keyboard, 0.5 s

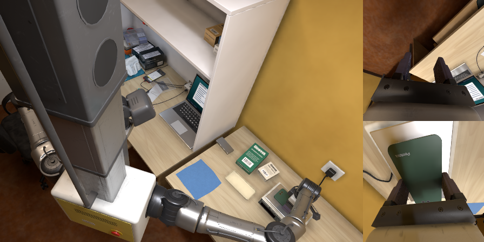R 649 1162 459, 0 100 0, -79 0 -62, 75. L -277 1091 765, 0 99 13, 29 -12 95, 53. Base. Camera 1316, 8 78 62, 99 -10 0

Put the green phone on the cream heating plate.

R> d8 f15 s1 q1 x10
